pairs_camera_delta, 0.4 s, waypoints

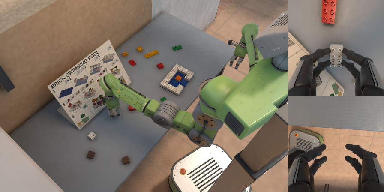R 565 -204 1572, 0 57 82, 57 -67 47, 50, tips 19 -33 147, 18 33 147, -18 33 147, -18 -33 146. L -163 82 1402, -1 56 83, 25 80 -55, 26, tips 19 22 146, 18 -20 146, -18 -20 146, -18 22 146. Base. Camera 1249, 0 -57 -82

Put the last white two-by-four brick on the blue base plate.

R: position x=+1 y=+0 z=+0 rotation rx=+0.1 ry=+0.0 rz=+0.0 grip=+1 thumb thumb_x=+0 thumb_y=-1 thumb_z=+1 index index_x=+0 index_y=-1 index_z=+0 middle middle_x=+0 middle_y=+0 middle_z=+0 ring ring_x=+0 ring_y=+0 ring_z=+0 | L: position x=+120 y=-71 z=+12 rotation rx=-0.3 ry=-6.7 rz=-9.9 grip=-15 thumb thumb_x=+0 thumb_y=-12 thumb_z=-5 index index_x=+0 index_y=+19 index_z=-7 middle middle_x=+0 middle_y=+19 middle_z=-7 ring ring_x=+0 ring_y=-19 ring_z=-7
